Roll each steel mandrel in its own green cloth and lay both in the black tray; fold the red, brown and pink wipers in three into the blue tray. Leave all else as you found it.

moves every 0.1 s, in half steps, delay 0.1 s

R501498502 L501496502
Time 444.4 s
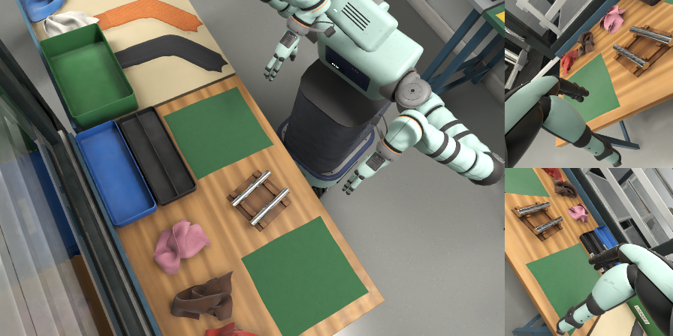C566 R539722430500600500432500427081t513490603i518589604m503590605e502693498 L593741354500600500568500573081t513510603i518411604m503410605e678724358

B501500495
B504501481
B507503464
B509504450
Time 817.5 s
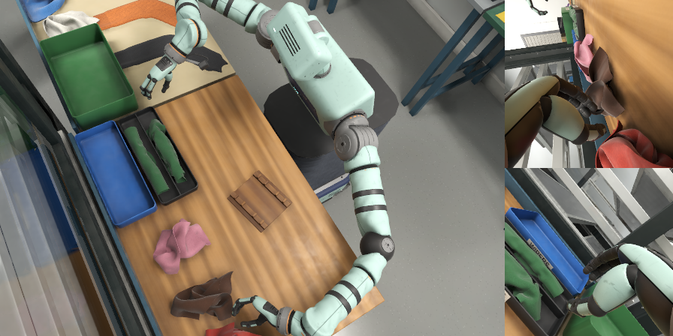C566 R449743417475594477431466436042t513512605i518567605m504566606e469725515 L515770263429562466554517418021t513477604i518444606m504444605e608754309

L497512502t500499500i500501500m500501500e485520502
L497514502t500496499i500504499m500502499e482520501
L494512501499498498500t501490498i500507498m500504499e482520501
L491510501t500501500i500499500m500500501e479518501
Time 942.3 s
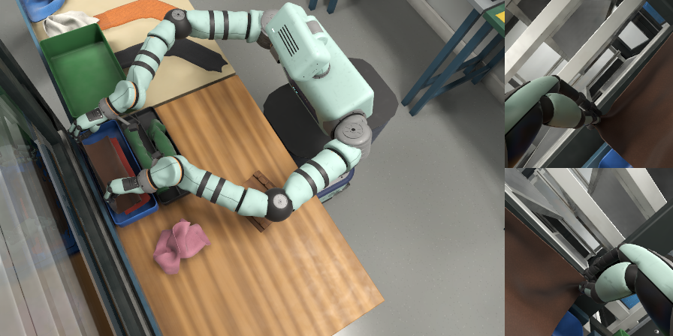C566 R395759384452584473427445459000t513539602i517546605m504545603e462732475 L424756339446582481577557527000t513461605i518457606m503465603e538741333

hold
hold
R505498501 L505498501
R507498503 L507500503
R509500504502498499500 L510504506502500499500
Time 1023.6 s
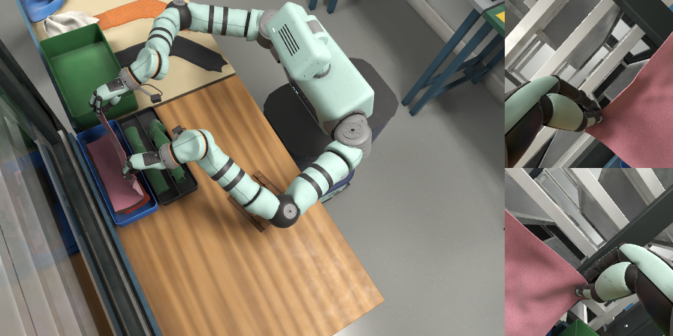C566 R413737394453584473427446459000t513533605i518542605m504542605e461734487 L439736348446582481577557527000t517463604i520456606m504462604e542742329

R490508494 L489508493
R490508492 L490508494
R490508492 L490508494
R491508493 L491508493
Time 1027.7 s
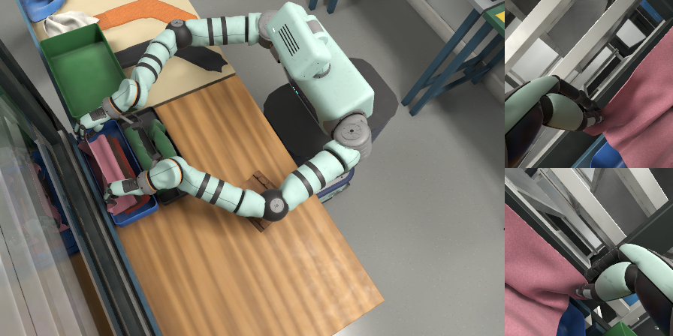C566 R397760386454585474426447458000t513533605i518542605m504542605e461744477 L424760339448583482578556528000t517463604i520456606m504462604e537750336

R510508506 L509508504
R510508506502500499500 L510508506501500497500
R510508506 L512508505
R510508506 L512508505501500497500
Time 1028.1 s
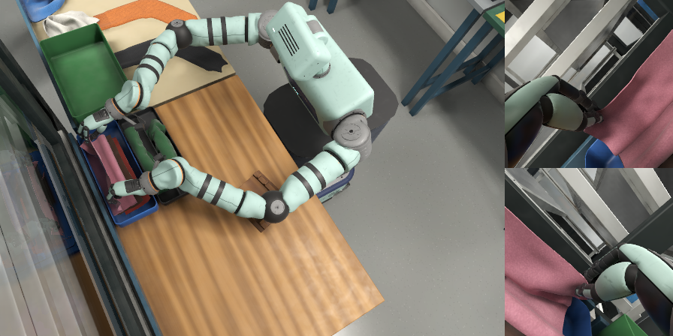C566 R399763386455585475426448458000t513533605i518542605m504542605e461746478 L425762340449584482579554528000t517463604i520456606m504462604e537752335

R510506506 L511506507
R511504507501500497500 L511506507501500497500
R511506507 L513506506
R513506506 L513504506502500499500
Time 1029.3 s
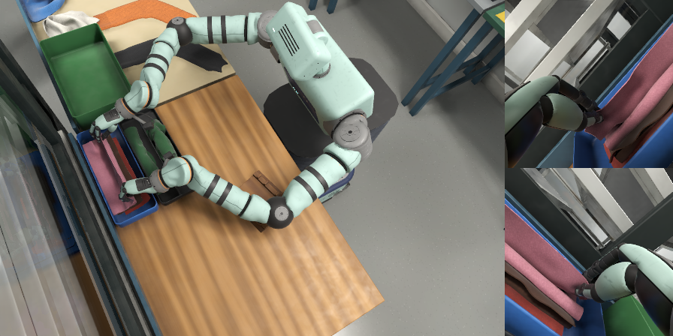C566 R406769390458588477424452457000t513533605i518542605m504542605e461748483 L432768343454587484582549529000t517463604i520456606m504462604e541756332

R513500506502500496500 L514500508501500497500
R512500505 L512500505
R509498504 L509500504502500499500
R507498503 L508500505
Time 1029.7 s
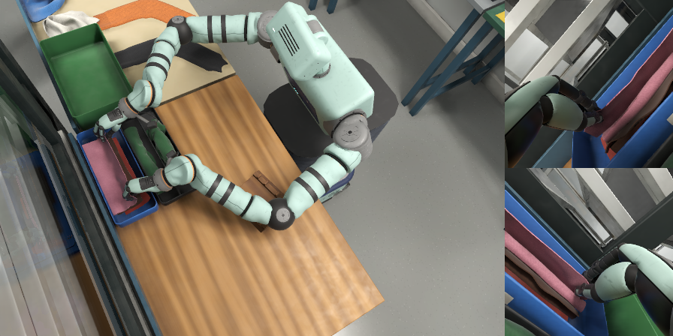C566 R408770391460589477423454456000t513533605i518542605m504542605e461748485 L434769345455588484583548529000t517463604i520456606m504462604e542756331

L505498504502500499500
L503496501
hold
hold
hold
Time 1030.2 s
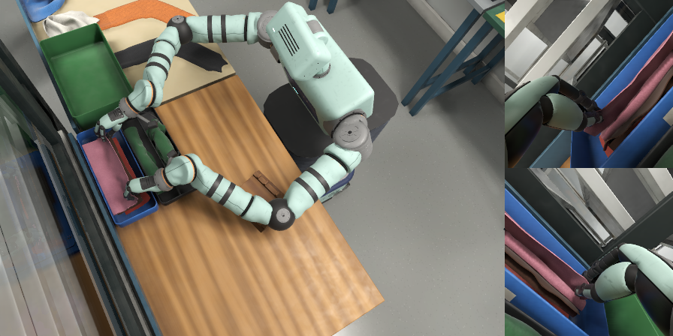C566 R408770392460589478423454456000t513533605i518542605m504542605e461749485 L435769345455588485583547530000t517463604i520456606m504462604e542757331

hold
R504498502 L505500501
R507500503 L507502503e500498500
R507500503 L507502503
R507498503 L507500503
L505500501
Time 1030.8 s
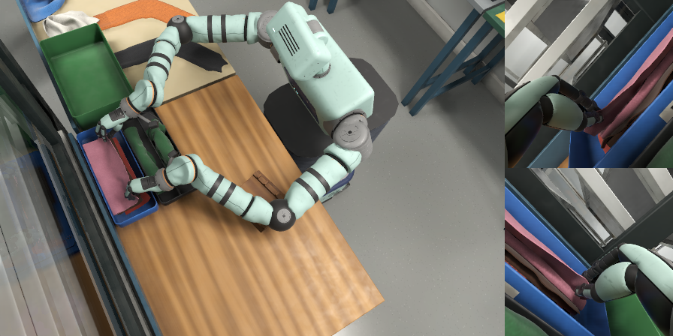C566 R409770392460589477423454456000t513533605i518542605m504542605e461749486 L435770345455588485583547530000t517463604i520456606m504462604e543756331

hold
R503498501
hold
hold
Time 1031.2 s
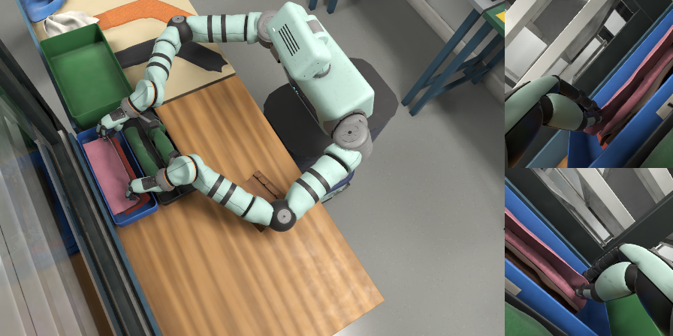C566 R409771392460589478423454456000t513533605i518542605m504542605e461749486 L436770346455588485583547530000t517463604i520456606m504462604e543757331

Rt503523490i498487494m500493496 Lt498482491i496514494m500502498
Rt501512495i499495498m499500498 Lt497492496i497507497m499495500
Rt500498498i499508500m499508499 Lt496506499i498496499m499487501
Rt500493499i500514501m499511500 Lt495512500i499490500m499486502
Rt500491500i499512500m500511501 Lt496512500i499491499m499487501
Rt500493501i500506500m500506501 Lm500494501
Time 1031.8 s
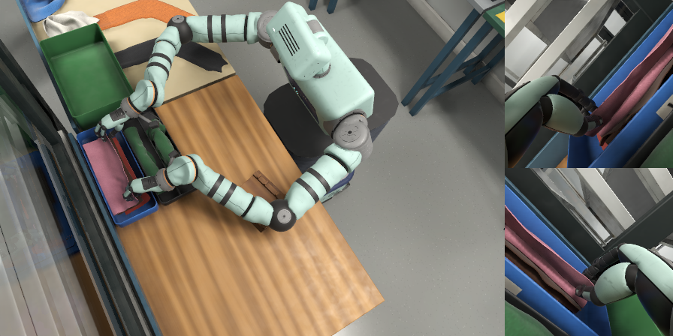C566 R409771392460589478423454456005t513531604i518548606m504548604e461749486 L436770346455588485583547530004t514468604i518452605m504452604e543757331

Rt500497500m500502500 Lt500503500i499498500
Ri500499500
R504494502 L504494502m500501500
R507488503 L507490503
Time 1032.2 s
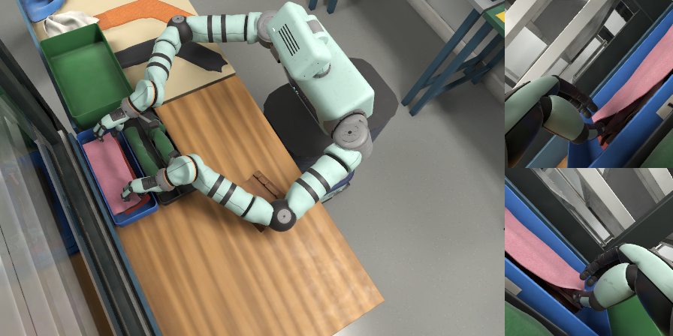C566 R409771392460589478423454456017t513525604i518554606m504554605e461749486 L436770346455588485583547530017t513476604i518446605m504446605e543757331

R509482504 L509482504
R512474505 L513474506
R513466506 L513468506
R511460507 L510460506
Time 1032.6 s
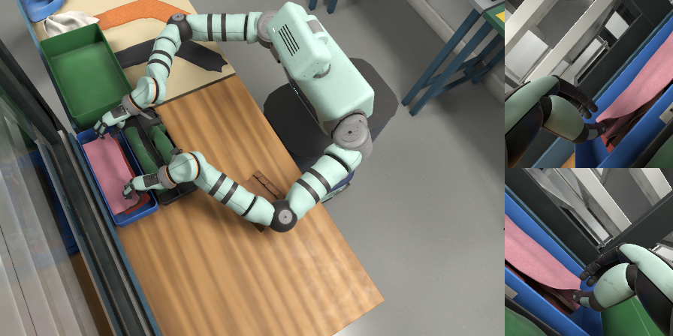C566 R411767393460589477423454456017t513525604i518554606m504554605e461748487 L437767346455588485583547530017t513476604i517446605m503447605e543756330

R509464504 L508464505
R505480501 L507480503
hold
hold
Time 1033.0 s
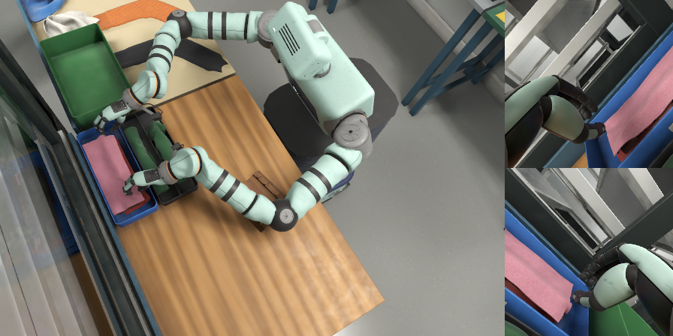C566 R412761394460589477423454456017t513525604i518554606m504554605e461745487 L438761347455588485583547530017t513476604i517446605m503447605e543753330

hold
hold
R507486503t500499500i500502499m500501500e499488498 L507486503499500498500t500501500i500498500m500498500
R510476506502500499500t500497500i500504499m500503500e499484498 L511476503t500503500i500496500m500496500
R514462508501500497500i500504500m500503500e499482498 L516464504501498497500i500497500
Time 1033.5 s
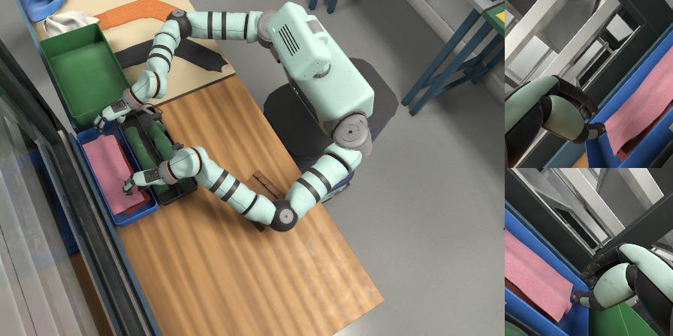C566 R412761394460589478423454456017t513524604i518554605m504554605e461744488 L439761347456588485583547529017t513476604i517446605m503446605e543753329

R517454509501500497500t500497500m500503500 L519454505501498497500t500503500i500497500m500497500
R521448511502500496500t500496500i500503500m500504500 L523448507501498495500t500504500i500497500m500496500
R523446512502500496500i500503500 L527448507501498495500m500497500e499466498
R524452513502500496500t500495500i500505500m500504500 L529454506501498495500t500505500i500496500m500496500
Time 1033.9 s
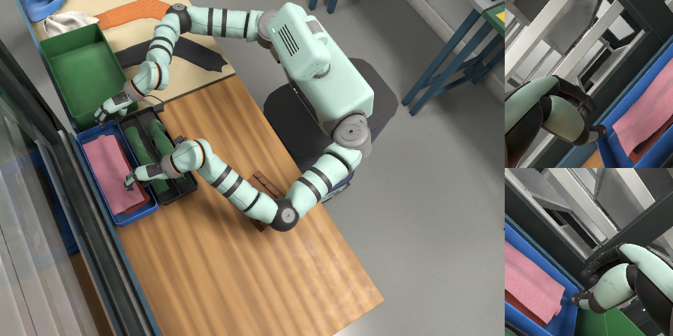C566 R415752396462590479422456456025t513521604i518558605m503558605e461739489 L442752348459590485584544531025t513479604i518442605m503442605e543748329

R525460515503500493500i500503500 L531458505503498493500t500503500
R525466515503498493500t500495500i500505500m500505500 L529464506503498493500t500505500i500495500m500495500
R524466516504498495500t500497500i500502500m500503500 L529466506503496493500t500503500i500497500m500497500
R525468518503498493500t500495500i500505500m500505500 L531470505502496492500t500506500i500495500m500495500
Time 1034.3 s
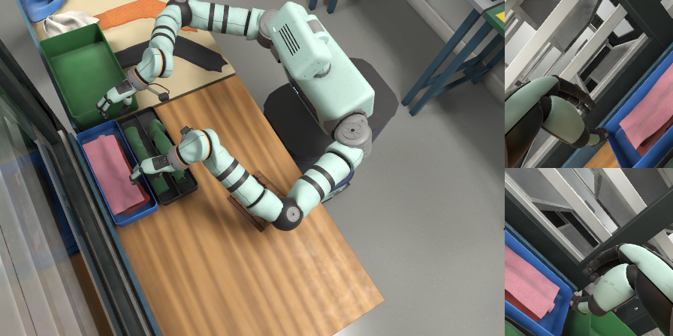C566 R421744399466592480420460454034t512516604i518563605m503563605e461733490 L449743349462592486586540533034t512484604i518437605m503437605e544742327

R525470518503498493500t500497500i500503500m500502500 L534470506502498492500t500503500i500498500m500498500
R525472518505500492500t500494500i500506500m500505500 L534472506503498493500t500506500i500495500m500495500
R526474520505498492500t500498500i500502500m500502500 L534474506503498493500t500502500i500498500m500498500
R526476520503498493500t500494500i500506500m500506500 L534476506503498493500t500506500i500494500m500494500
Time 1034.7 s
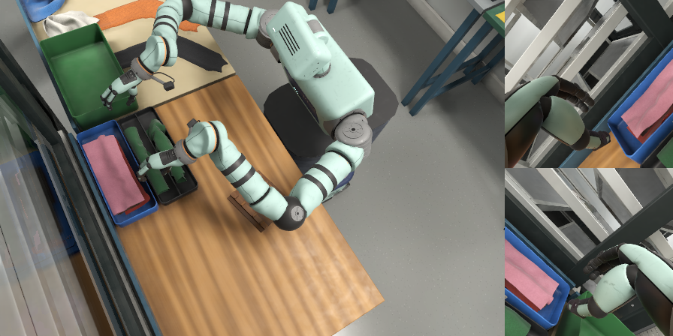C566 R426738403470594482419465453044t512511604i518568605m503567605e462729493 L455738350468594487587535535044t512489604i518433605m503433605e545738326

R526478520505498492500t500498500i500502500m500502500 L534478506502496492500t501502500i500498500m500498500
R528478520505498492500t501493500i500506500m500506500 L536478506502496492500t501506500i500494500m500494500
R529478522505498492500t501498500i500501500m500502500 L537478508505498492500t500502500i500498500m500498500
R529478522505498492500t500493500i500506500m500507500 L539480507505498492500t500507500i500494500m500494500
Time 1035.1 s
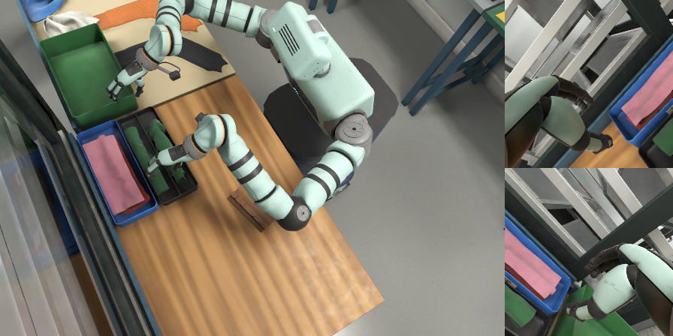C566 R431734407476596485418471450053t512507604i518572605m503572605e463725496 L463734351473595488588530538053t513493604i518428605m503428605e547733325

R531478521506498494500t500498500i500501500m500502500 L539480507502498492500t500502500i500498500m500498500
R534482522506498494500t500494500i500506500m500506500 L542480508502498492500t500506500i500494500m500494500
R535482523505498492500t500498500i500502500m500501500 L543482509504498491500t500502500i500498500m500498500
R536482525504498491500t500493500i500507500m500506500 L544482511504498491500t500507500i500494500m500493500
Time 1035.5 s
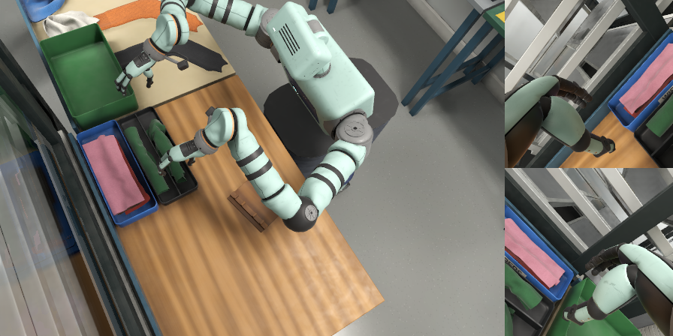C566 R438730412480597488418477448063t513501604i518577605m503577605e465721499 L471730353478597490589524540063t513498604i518423605m503423605e551728323

R536482525505498492500t500498500i500502500m500502500 L544482511504498491500t500502500i500498500m500498500
R537484527505500492500t500494500i500506500m500507500 L546484510504498491500t500506500i500494500m500494500
R537486527505500492500t500498500i500502500m500503500 L547484512505500492500t500502500i500498500m500498500
R535486523505498492500t500494499i500505499m500506500 L544486511505500492500t500506499i500495499m500494500
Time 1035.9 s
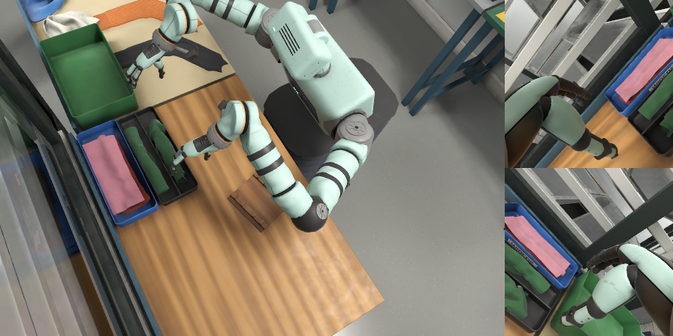C566 R446727418486599491417483447074t512496604i518583606m503582605e467717503 L481727355485599492589517542074t513504604i518417606m503418606e556721321

R532488518505498492500t500498500i500502500m500503500 L538490510505498492500t500502500i500498500m500497500
R524492516t500496499i500504499m500504500 L530492508503498493500t500504499i500496499m500495500
R516494511502500496500 L521494504
R510496506 L511494503501500497500
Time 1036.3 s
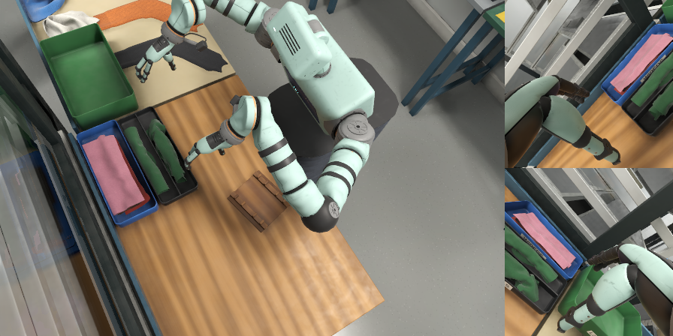C566 R452725422490599493417488445081t512491604i518587605m503588605e469714506 L489725357490599495590512543081t512509604i518413605m503412606e560717320

R504496502
hold
R503496501
hold
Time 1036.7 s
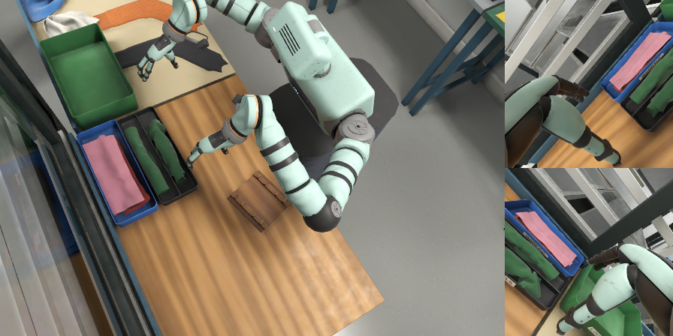C566 R453725423492599494417490445081t512490603i518589604m503589605e469714507 L490725358491599495590510543081t512510603i518411604m503410606e561716320

hold
hold
hold
hold
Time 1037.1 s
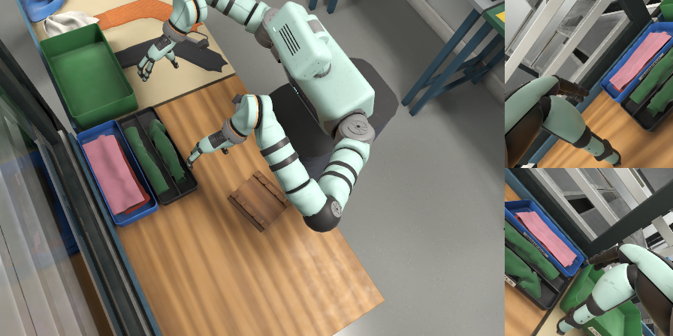C566 R453725423492599494417490445081t512490603i518589604m503589605e469714506 L490725358491599495590510543081t512510603i518411604m503410606e561716320

hold
hold
hold
hold
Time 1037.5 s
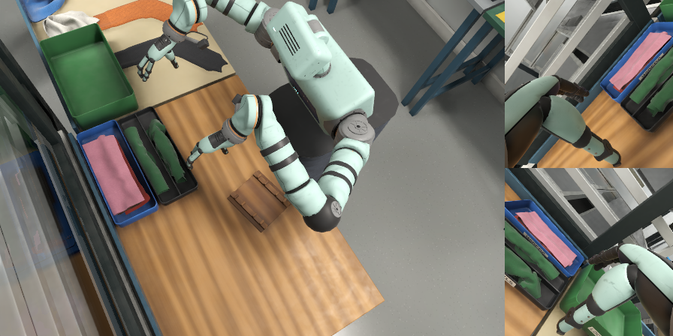C566 R453725423492599494417490445081t512490603i518589604m503589605e469714506 L490725358491599495590510543081t512510603i518411604m503410606e561716320

done
